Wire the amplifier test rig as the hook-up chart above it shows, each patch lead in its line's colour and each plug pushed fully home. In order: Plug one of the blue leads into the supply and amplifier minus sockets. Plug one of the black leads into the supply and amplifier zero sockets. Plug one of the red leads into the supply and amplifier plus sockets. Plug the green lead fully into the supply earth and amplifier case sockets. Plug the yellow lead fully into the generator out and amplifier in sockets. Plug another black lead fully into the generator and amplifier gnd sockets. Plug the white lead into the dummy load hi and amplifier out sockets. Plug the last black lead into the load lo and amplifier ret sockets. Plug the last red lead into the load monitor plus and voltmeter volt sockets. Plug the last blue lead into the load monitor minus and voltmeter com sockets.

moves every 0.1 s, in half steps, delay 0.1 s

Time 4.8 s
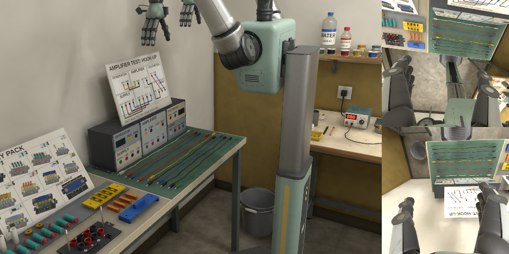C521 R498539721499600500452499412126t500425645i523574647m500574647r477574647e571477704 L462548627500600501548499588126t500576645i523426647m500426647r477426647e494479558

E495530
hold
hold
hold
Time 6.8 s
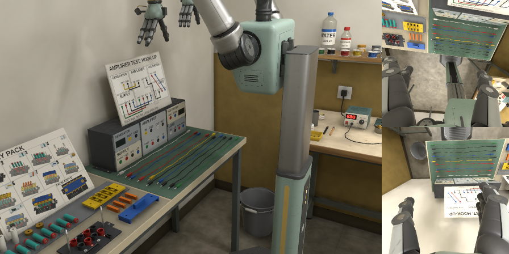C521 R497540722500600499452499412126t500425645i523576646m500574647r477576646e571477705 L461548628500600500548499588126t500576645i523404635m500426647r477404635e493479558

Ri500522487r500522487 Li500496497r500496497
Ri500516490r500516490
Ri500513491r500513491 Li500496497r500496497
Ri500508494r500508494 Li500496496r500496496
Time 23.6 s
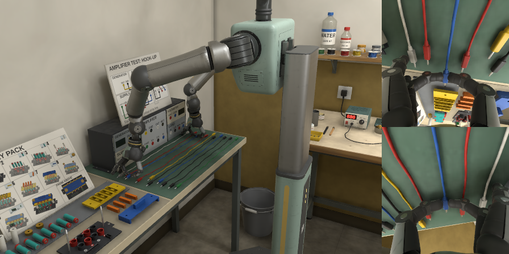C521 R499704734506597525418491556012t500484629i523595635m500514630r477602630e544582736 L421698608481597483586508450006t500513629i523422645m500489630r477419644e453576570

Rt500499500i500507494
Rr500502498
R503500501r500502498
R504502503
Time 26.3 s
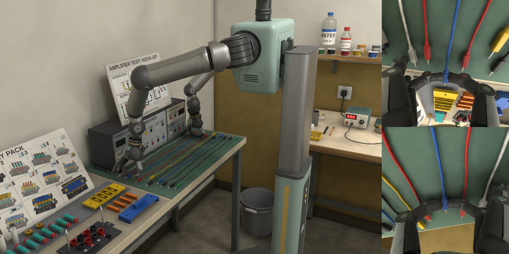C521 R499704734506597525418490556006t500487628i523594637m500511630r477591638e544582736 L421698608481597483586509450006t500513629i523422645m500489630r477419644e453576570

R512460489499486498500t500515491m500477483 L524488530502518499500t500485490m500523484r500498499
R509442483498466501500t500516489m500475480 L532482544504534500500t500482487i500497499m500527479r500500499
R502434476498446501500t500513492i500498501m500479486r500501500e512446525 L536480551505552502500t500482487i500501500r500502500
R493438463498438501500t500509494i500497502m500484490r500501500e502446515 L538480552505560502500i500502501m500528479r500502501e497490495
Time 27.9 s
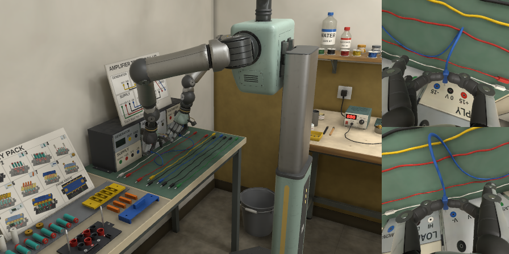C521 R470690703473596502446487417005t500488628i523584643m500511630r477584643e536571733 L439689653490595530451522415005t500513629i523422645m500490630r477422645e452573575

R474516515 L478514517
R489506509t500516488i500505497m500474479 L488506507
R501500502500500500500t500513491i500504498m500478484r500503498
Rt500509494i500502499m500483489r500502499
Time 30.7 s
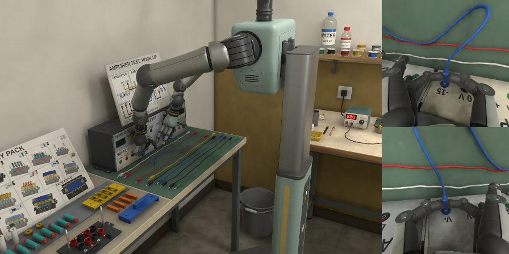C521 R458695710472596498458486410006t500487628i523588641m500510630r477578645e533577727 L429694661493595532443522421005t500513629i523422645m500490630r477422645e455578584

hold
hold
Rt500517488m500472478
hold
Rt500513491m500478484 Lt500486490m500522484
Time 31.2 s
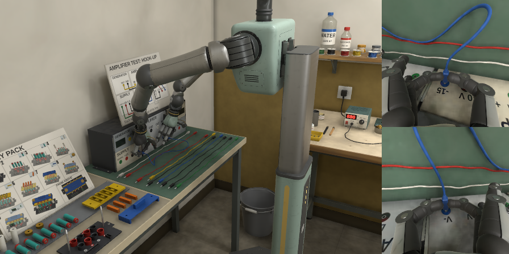C521 R458696710472596499458486410006t500487628i523588641m500511630r477578645e533577728 L428694662493594532443522421005t500513629i523422645m500490630r477422645e455578584

R490498506t500505498m500491496 L497500502t500495497m500509495
Rt500499500m500499500 Lt500501500m500501500
R492496507m500501500 Lm500499500
Rt500499500 L498498501t500501500
R499498503t500499500m500500499 L500498500500500500500t500501500m500499500
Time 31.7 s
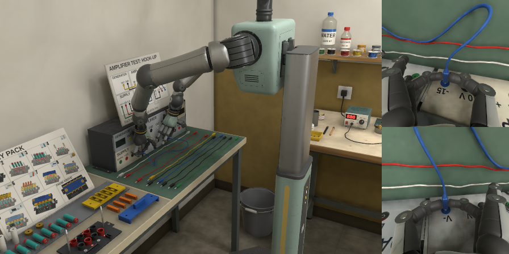C521 R457696710472596498458486410009t500486628i523588640m500512631r477578645e532577727 L428694662493594532443522421008t500514629i523422645m500488631r477422645e455578584

Rt500498500m500501500 Lt500503500m500498500
Rt500498500 L503498496
R503496498t500498500 L504498495500498500500t500503500
R511494491500512500500t500499500m500500499 L514496492500492500500t500501500
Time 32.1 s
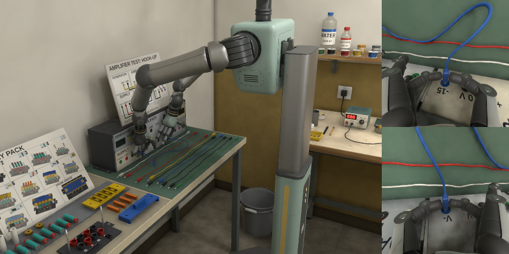C521 R457695710471596498458486410011t500484628i523588640m500513631r477578645e533577728 L428694662493594532443523421012t500517629i523422645m500486631r477422645e455578584

R521494484499522498500t500501500 L524494489500486500500
R524494482499518498500t500501500 L527496487500488500500t500499500i500494497r500494497
R522496483t500502501i500514489m500499501r500525484 L524500489t500497500i500475484m500502500r500475484
R515498489t500505501m500496501 L514500492t500494500m500505500
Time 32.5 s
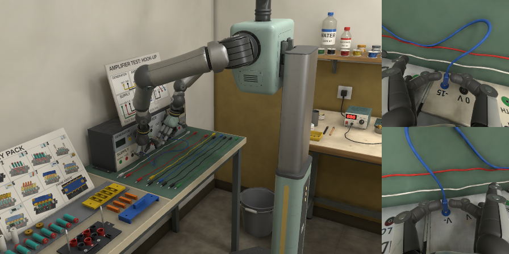C521 R460695707472596501449486415011t500485628i523589640m500513630r477578645e535577729 L432694660490594531449522417013t500517629i523419643m500486631r477419644e454578580

R506498494i500512490 L508498498m500505500
R502498499t500504500m500495500 L502498499t500495500m500505500r500494495
R500498500t500504500m500495500 L500498500t500496500m500506500
R498498501t500504500m500495500 L498498501t500496500m500505500
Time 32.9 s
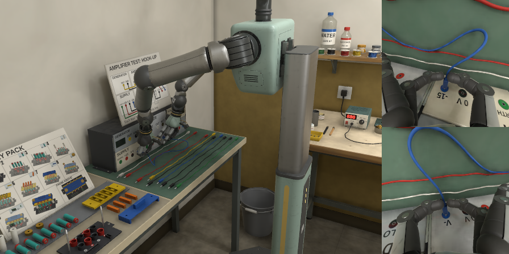C521 R461695706472596501449486415001t500489629i523600632m500508631r477601631e535577730 L433694659491594531449523417001t500511629i523398629m500492631r477398629e454578579

R497498502t500504500m500495500 L498498504t500496500m500506500
R493498504t500504500m500494500 L494496506t500496499m500506499
R487496505t500505500m500494499 L487496510t500495499
R482494508t500505499m500498498e486496487 L482494513t500497497i500501501m500506496r500501501
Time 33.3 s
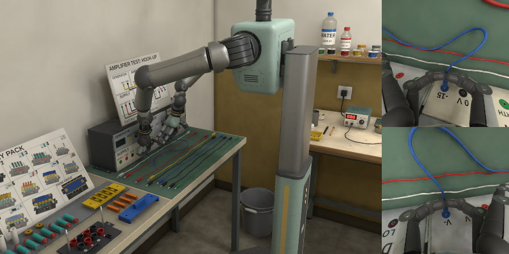C521 R461695706473596501449486415000t500491630i523599632m500506633r477601631e534578729 L433694660491595531449523417000t500510630i523397629m500494633r477398629e455578581

R477494513t500504497m500493495r500501499 L478494515t500494496i500506505m500510493r500504503e504496523
R472494516t500506495i500499500m500488492r500498502 L475492516t500492494m500514490r500506505
R469494518t500508494i500496503m500484490r500494505 L471492518i500506505r500506505
Ri500494504r500492506 Li500506505r500506505
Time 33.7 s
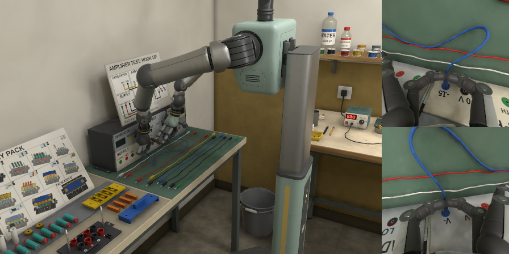C521 R460694707473596500449486415000t500491630i523596635m500506632r477599632e532577727 L432693661492595531449522417000t500509629i523403634m500495632r477403634e455578584

Ri500495503m500486491r500492506 Li500506505r500506505
Ri500498502r500494505 Li500507505r500507505
Rr500493504 Li500506504r500506504
R478492510t500508495r500494504 L484492512i500503502m500513492r500503502
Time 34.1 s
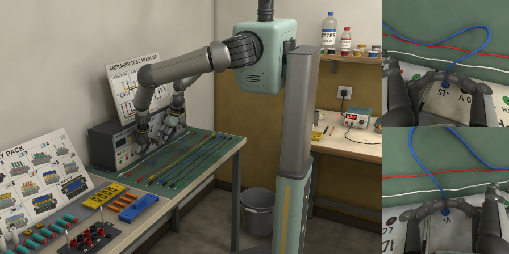C521 R460694707474596500449486415000t500491629i523588640m500506632r477592638e532577727 L431693661491595531449522417000t500509629i523409639m500495632r477409639e455578584

R490484503500506504500t500504496i500504497m500491493r500499500 L495484503501494502500t500495496i500497498m500508494r500497498
R508474493502512503500t500497498i500507495m500502497r500509494 L509474492501486502500t500502498i500491493m500498497r500491493
R538464481501530502500t500493500i500511491m500509499r500518486 L530464476498470501500t500507499i500491493m500491498r500488491
R571456471501548497500t500492500i500510491m500511500 L556460452495454498500t500508501i500492493m500489501r500490491
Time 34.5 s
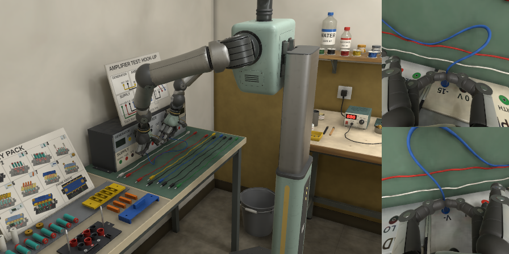C521 R462690706472596504439486422000t500490628i523596635m500507630r477591638e535575731 L433690660487595529459522411000t500510628i523405635m500494629r477404635e453576579

R594458479501556497500r500510491e527490528 L562462435496444500500t500506501i500493494e492488457
R603464490502560499500e529494527 L558466424494440501500m500496501r500497497e494492462
R602478509501562497500r500506495e534504524 L542478416493438499500e496498465
R597492526501564497500e536510523 L528490415494438497500
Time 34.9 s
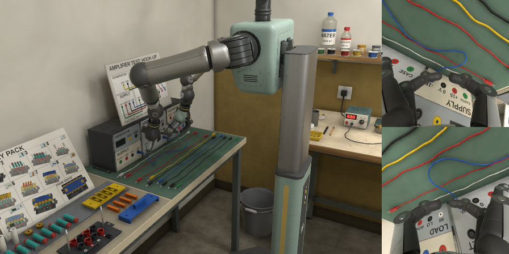C521 R480683704477596514414487450013t500484629i523598633m500515630r477597634e543574738 L444683646478596519495519402012t500516629i523398630m500486631r477398629e452574568

R594498536501564497500e539508524 L518498414494438497500
R595500538501562497500 L516500411492440498500
R596502540501564497500 L513502405493438499500
R595508538501562497500 L512508408495440498500
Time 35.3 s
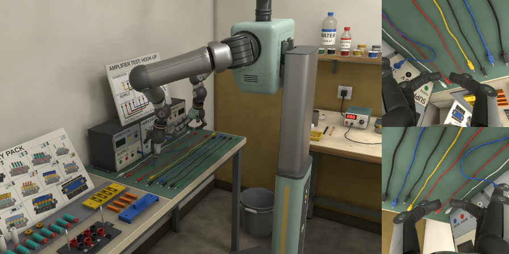C521 R504683714489597523401489502014t500483629i523598633m500515630r477603629e553576744 L448683623475597501546513412013t500516629i523398629m500485631r477398629e453576560

R588520542501560497500 L505522412495440498500
R575532543501558497500 L499534420493442499500e507518484
R557542539501552497500 L491542436493448499500e507520496
R538546534501540497500 L489544456496458500500e506522503
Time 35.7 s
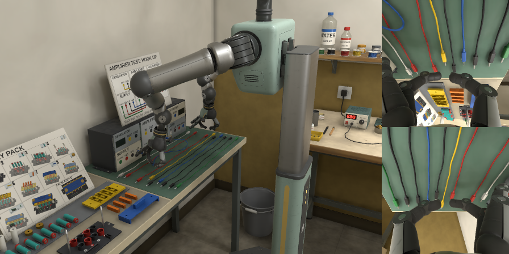C521 R519689722501597526409490539014t500483629i523598633m500515630r477603629e563580747 L448689607478597488576510435013t500516629i523398629m500485631r477398629e455580555

R524540526501522497500 L489538469497476499500e506522503
R513528515 L492526482
R508514507 L497514490
hold
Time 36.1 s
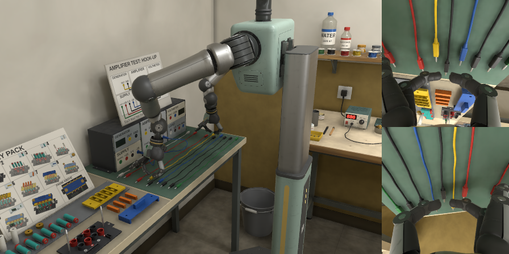C521 R524697727506597525415492552014t500483629i523598633m500515630r477603629e565583747 L446696602480597483585508448013t500516629i523398629m500485631r477398629e456583554

hold
L500498500
hold
hold
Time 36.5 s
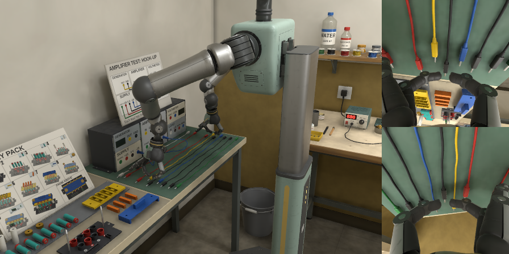C521 R524697727506597525415491552014t500483629i523598633m500515630r477603629e565583747 L446697602480597484585508447013t500516629i523398629m500485631r477398629e456583554

hold
hold
hold
R502510499500502500500 L500510500
R502522499 L499522498
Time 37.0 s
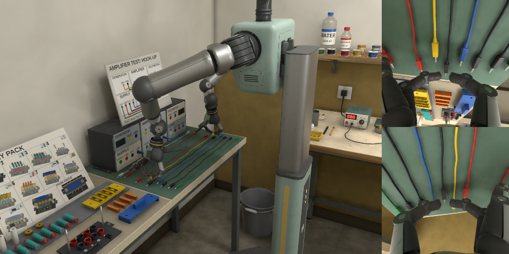C521 R523698727506597525415491552014t500483629i523598633m500515630r477603629e565583747 L446698602480597484585508447013t500516629i523398629m500485631r477398629e456583554

R502528499498502501500e493512492 L502528499
R502528499499502503500e492508493 L502528499501498502500
R502524499e493512492 L502524499
R502514496 L501514497
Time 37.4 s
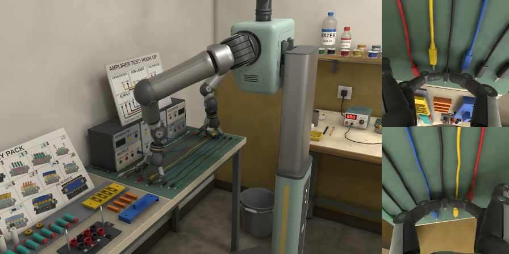C521 R523704727505597525416491553014t500483629i523598633m500515630r477603629e563586745 L445704602480597484585509448013t500516629i523398629m500485631r477398629e457587556

R502506499 L503506498
R502502499
Lt500501501
Rt500502501m500499500 Lt500498501m500502500
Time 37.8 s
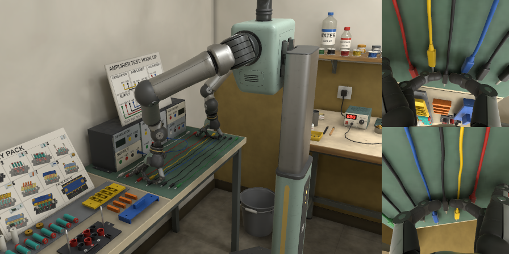C521 R523705727505597525416491553014t500484628i523598633m500515630r477603629e564586745 L445704602480597484585509448012t500515628i523398629m500485631r477398629e457587556

Rt500505501m500495500 L502502499t500495501m500505500
Lm500505500
Rm500495500 Lt500501501m500502500
Rt500499500m500499499 Lt500501500i500501501m500503498r500501501
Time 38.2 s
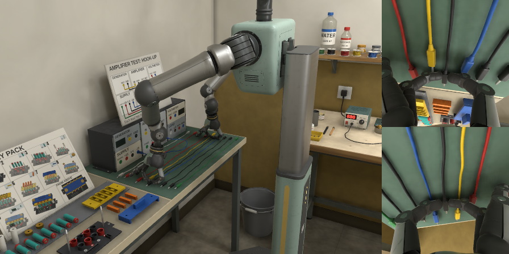C521 R524704727505597525416491553008t500486629i523598633m500512631r477603629e564586745 L445704602480597484585509448008t500513629i523398629m500487632r477398629e457587556

Rt500502499i500503497m500495498r500499501 Lt500499499i500505504m500506496r500503503
Rt500504498i500500499m500492496r500495504 Lt500496498i500506505m500508495r500506505
Rt500505497i500497503m500491495r500492507 Li500506505r500506505
Rt500505498i500495503 Li500506505r500506505
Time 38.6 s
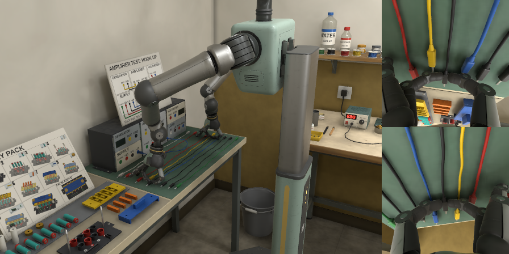C521 R524705727505597525416491553007t500486628i523596635m500510630r477599633e564586745 L445704602480597484585509448006t500513628i523403634m500489630r477402633e457587556

Ri500495503r500494505 Li500507505r500506505
Rt500505498i500494504m500493496r500493505 Li500507505r500507505
Ri500493504 Lt500496498r500507504
Li500507504r500507504
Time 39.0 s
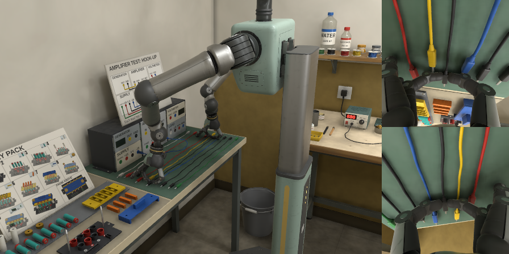C521 R523705727505597525416490553006t500486628i523594636m500510630r477591639e564586745 L445704602480597484585509448006t500513628i523406636m500489630r477410639e457587556

Ri500493504r500496502 Li500507504r500507504
Li500507504r500507504
Ri500493504r500496503 Lr500507504
Rr500495503 Li500507504r500506503
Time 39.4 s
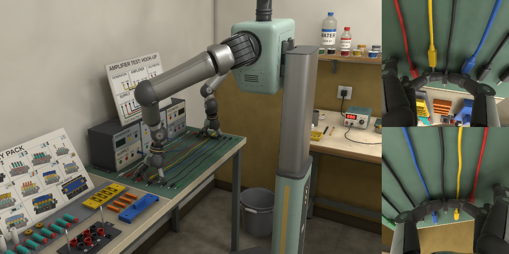C521 R523705727504597525416490553006t500486628i523592637m500510630r477587641e564586745 L445704602479597484585510448006t500513628i523408637m500489630r477418643e457587556

hold
Ri500493504r500500499
Rr500500499
Rr500499500
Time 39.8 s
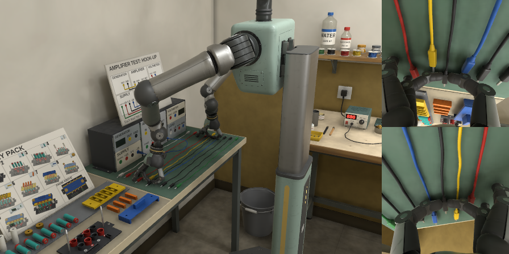C521 R523704727504597525416490553006t500486628i523591637m500510630r477583642e564586745 L445704602479597484585510448006t500513628i523408637m500489630r477421645e457587556

Rr500495502
Rr500494503
hold
hold
hold
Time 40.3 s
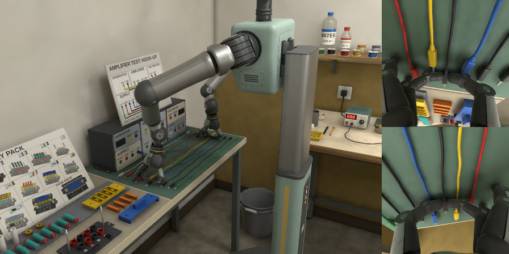C521 R523704727504597525416490553006t500486628i523591637m500510630r477578645e564586745 L445704602479597484585510448006t500513628i523408637m500489630r477421645e457587556

hold
R503478498501498497500 L503484498499506498500
R500454496501492497500t500510495i500495503m500486491r500504498 L505462502499514498500t500491495m500514492r500498499
R485430486499472498500t500515491i500497502m500478484 L503442510503534501500t500486491i500505503m500522485r500497499
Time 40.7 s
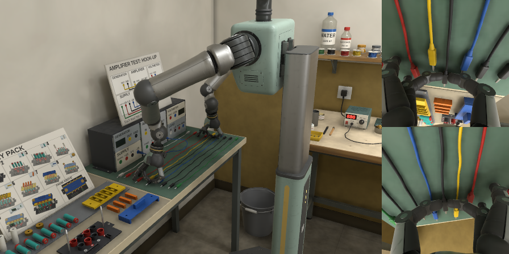C521 R522698727504597525413490549006t500487628i523586640m500510630r477579645e564584746 L446699602479597486580509441005t500512628i523414640m500489630r477421644e457585554

R469418474498450497500t500512493i500496503m500481488r500501499 L500432521505552502500t500488493i500505503m500518489r500501500e487450473
R444430458501438497500t500509495i500495503m500485491r500498501e456460495 L497436536505560502500t500491495i500506503m500514492r500503501
R424456442501434497500t500511493i500494503m500482488e432476477 L495450551504560500500t500489494i500505503m500517490r500503501
R410480434501434497500t500513492i500494503m500480486e423490465 L492470562504560500500t500488492i500505503m500520487
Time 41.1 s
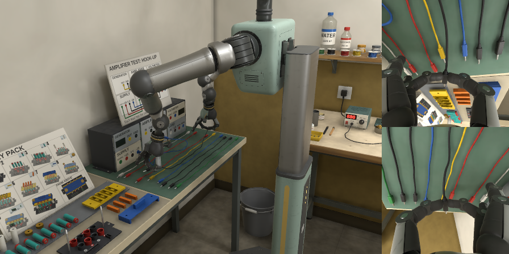C521 R511686718495597525401492510006t500487628i523582643m500510630r477578645e557576746 L445687610475597499552513415005t500512628i523419643m500489630r477422645e454575550

R405494434501434497500t500515490m500477483 L489482570506560499500t500486490m500523484
R405498434501432497500t500516489m500475481 L489490575507562501500t500484489m500525482
R409500432501432497500t500518487m500473478 L489498575507562501500t500483487m500527479
R409500432501432497500e436494451 L486502572505562502500
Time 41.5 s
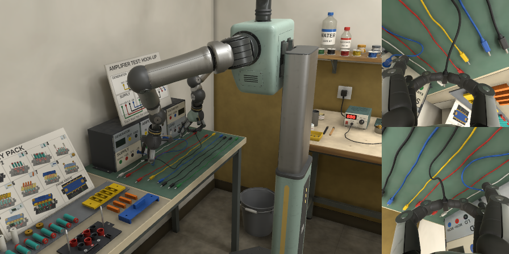C521 R490685703485597521408495461005t500487628i523578645m500510630r477578645e541576736 L442685626478596515509517402005t500512628i523422645m500489630r477422645e453573554

R405502437499432498500e437486449 L480506571505562502500
R401508455499434498500 L473512566507562501500
R404518472499438498500 L465516561507560501500e498502545
R416524494500448500500 L462520551505556502500e499504551
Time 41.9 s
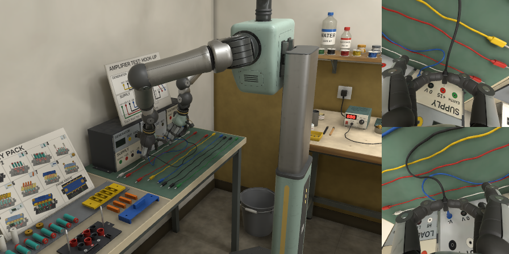C521 R469688692479597512438496422005t500488628i523578645m500511630r477578645e529574724 L436688641487595527464521409005t500512628i523422645m500489630r477422645e452573563

R433526512500460500500 L460520543505548502500e502510552
R455524518498478501500 L468518529503528501500
R473518517 L479512519t500484488i500501500m500526481r500501501
R490508510501500502500t500516488i500499500m500474480 L491506508t500487491i500503501m500521486r500503501
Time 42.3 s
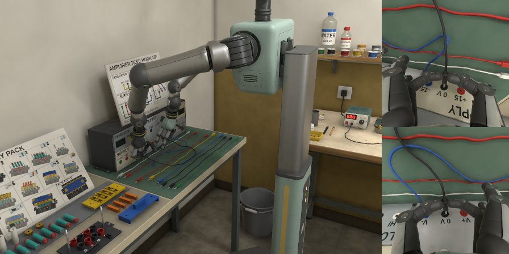C521 R457693695478597507454496411005t500488628i523578645m500511630r477578645e525577719 L428692648493595531444523420005t500512628i523422645m500489630r477422645e453575571

Rt500513491i500497501m500478485r500497501 L498500501501500502500t500491494i500504502m500516491r500505502
Rt500510494i500495502m500483490r500495502 Lt500493495i500502501m500513493r500503501
Rt500508496i500498501m500486492r500497501 Lr500499500
Rt500508495i500500501r500500499 Lt500492495i500499499
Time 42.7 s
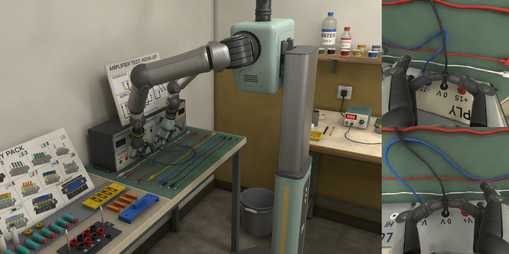C521 R456693695477597508454496411006t500487629i523574646m500510630r477574647e525577718 L428693648493594532443523421005t500512628i523425647m500489630r477425646e453575571

Ri500502499r500502499
hold
R503500501 Li500498499r500499499
hold
R503498501
hold
